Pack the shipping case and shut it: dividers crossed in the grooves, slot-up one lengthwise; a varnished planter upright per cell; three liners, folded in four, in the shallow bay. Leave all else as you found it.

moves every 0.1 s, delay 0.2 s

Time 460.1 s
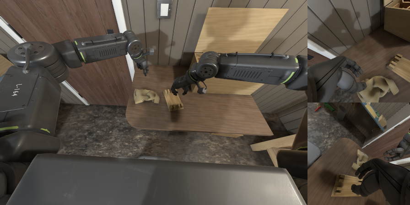C558 R531609334528596507407525527023t513523604i520559605m505558605r492534555l482533550e602543294 L486607369517593467495468405015t513474603i520446605m505446604r492466554l482467549e418550311 E503557

R456518514502493492500t500501500i500496500m500497500r499500500l500500501 L474529500494495495500t500498500i500502500m500501500
R459523514502493492500t500503499i500499500m500498500r500500499l500500501 L479531500495495495500t500503501i500500501m500499501
R463528513502493492500t500498501m500500501r500500501l500500501 L485532499495496496500
R469532511502494492500t500502500i500499500m500499500 L490530499496496496500i500499500e501515499
R476534509502495493500t501507498i500496499m500497499r500500499l500500498 L493529499496497497500
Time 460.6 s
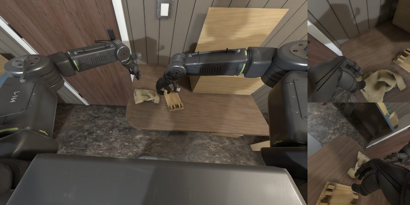C558 R513616340538592512408536519017t513526604i520556605m505555605r491534555l482533550e581545307 L475619370527588461500460408016t513474604i520446606m505446605r492466555l482467550e413558309 E503557

R482534507502496495500t500501500i500501500m500499500r500499500l500500499 L495525499497497497500
R487532506502497496500t500497501i500500501r500500501l501500500 L496523499498497498500
R491529505502497496500m500502501r500500501l500500501 L497519499498498498500
R493525504502497497500 L497517498498498498500
R494520503502498497500 L498513498
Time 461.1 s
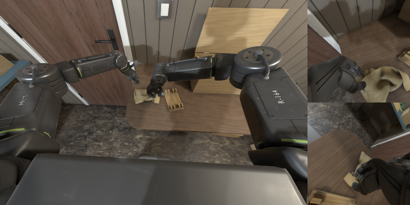C558 R504630344546588516411544514016t513526604i520556605m505554605r492533556l482533550e568553311 L472630370533585458502455411018t513476604i520445605m505445605r492466555l482467550e414563308 E503557

R495516502 L498511498499498499500
R497512501501499499500 L499508499
R498508500 L499506499
L500503499
hold
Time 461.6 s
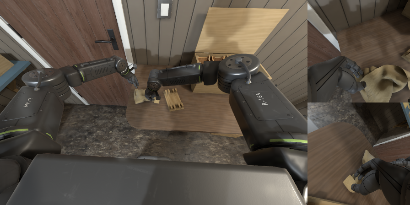C558 R502638346548586519412547512018t513524605i520555606m505555605r492534556l482533550e563557311 L471635370535583457503453412018t513476604i520445605m505445605r492466555l482467550e415566308 E503557

L501499499500500500500
hold
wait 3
R502499499500500499500 L501499498
hold
hold
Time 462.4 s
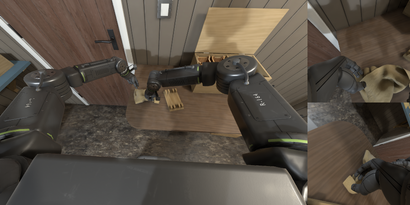C558 R502639346548586519412547512018t513524605i520555606m505555605r492534556l482533550e563558311 L471636370535583457503453412018t513476604i520445605m505445605r492466555l482467550e415566308 E503557

hold
R501501498 L501500499
R500503498e498501500 L501502499
R500505499e497502500 L501505498
R500507499e496503500 L501507498
R500510499 L500510498
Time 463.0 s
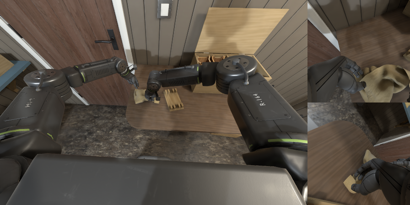C558 R502639346549585519413547512018t513524605i520555606m505555605r492534556l482533550e562558311 L471637370535583457503453412018t513476604i520445605m505445605r492466555l482467550e415567308 E503557

R500513499 L500512498
R499514499 L500515498
R499514499 L500516498
R499513500 L500516498
R500512499 L501514497
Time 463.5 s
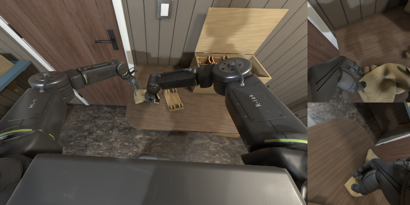C558 R501645346549585519413547512018t513524605i520555606m505555605r492534556l482533550e561561311 L471642370535583457503453412018t513476604i520445605m505445605r492466555l482467550e416570308 E503557

R502509500501499501500 L501511495
R504505500 L501506494
R506502500 L500503492
R507501500500500500500 L500501491
R508500501 L500500490
